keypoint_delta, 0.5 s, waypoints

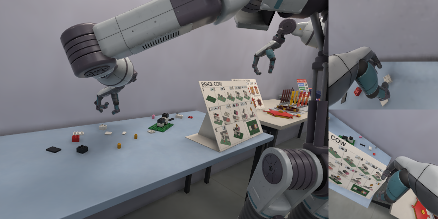R 582 12 1186, 14 98 -16, -64 22 74, 45, tips 21 26 153, 30 90 155, 5 91 154. L -281 302 1043, 1 100 0, 96 -1 -27, 34, tips 23 -20 139, 23 -95 140, 9 -54 93. Base. Camera 394, 2 24 97, 100 -9 0

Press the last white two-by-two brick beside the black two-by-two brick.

R500500500503500497497502504t500500500i500500500m500500500 L481545492496500501504500497t500500500i500500500m500500500
